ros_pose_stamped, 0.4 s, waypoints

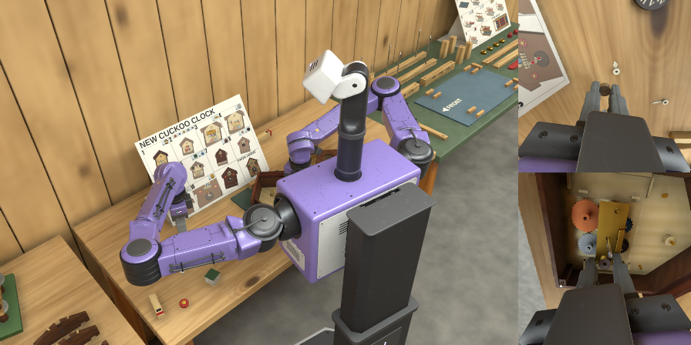R 323 -39 910, 0 -1 -100, 88 47 0, 26. L 403 354 909, 0 0 -100, -98 20 0, 17. Base. Camera -691 637 2031, 68 -35 -64, -50 -87 -5
right_pose: {position: {x: 0.3233, y: -0.0387, z: 0.9105}, orientation: {x: 0.515, y: 0.857, z: -0.002, w: 0.003}}
right_gripper: {position: 0.0255}
left_pose: {position: {x: 0.4032, y: 0.3537, z: 0.9092}, orientation: {x: -0.631, y: 0.776, z: 0.000, w: 0.002}}
left_gripper: {position: 0.0167}
base: {forward: 0.0000, left: 0.0000, turn_left: 0.000}

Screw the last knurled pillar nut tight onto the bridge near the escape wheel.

right_pose: {position: {x: 0.3234, y: -0.0384, z: 0.9102}, orientation: {x: -0.030, y: 1.000, z: 0.000, w: 0.003}}
left_pose: {position: {x: 0.4373, y: 0.2893, z: 0.9355}, orientation: {x: -0.919, y: 0.395, z: 0.002, w: 0.002}}
left_gripper: {position: 0.0000}
base: {forward: -0.0001, left: 0.0000, turn_left: 0.000}
